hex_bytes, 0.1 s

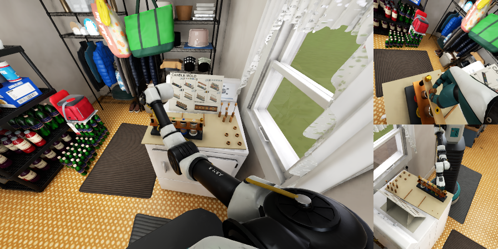R -180 479 596, -2 100 -1, -59 -1 81, 5, tips 15 33 125, 16 61 126, 7 45 63, -10 43 56, -22 42 51. Base. Head -26 43. Camera 1558, 0 69 73, 100 0 0

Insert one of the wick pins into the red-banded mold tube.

7967D2752804802847D5E8007EC80080080E8008007F981A8017F88148047ED813800800800800800
